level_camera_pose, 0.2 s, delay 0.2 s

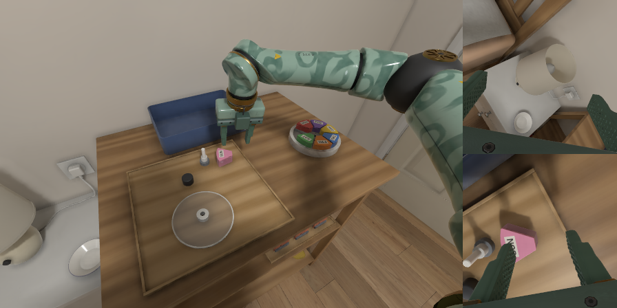R 12 345 430, -7 99 12, 98 5 17, 56. L -526 55 -41, -55 66 51, 29 -42 86, 110. Base. Head -25 43. Camera 1221, 0 68 73, 100 0 0
R503586358493599512598505517056 L368514240445566551529458586110 B500500500 E500500

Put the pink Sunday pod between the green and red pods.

R495590355499600499599501511056 L368514240445566551530458586110
